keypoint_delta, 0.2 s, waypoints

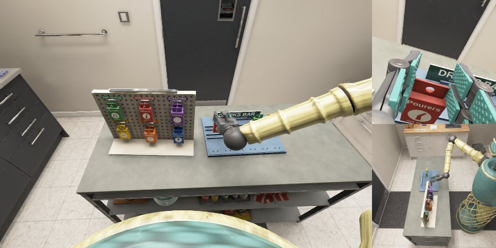R 176 580 600, -3 39 92, 100 0 4, 43. Base. Camera 796, 0 73 69, 100 0 0

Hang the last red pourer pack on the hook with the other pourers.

R452488475508503500499503499 B500500500
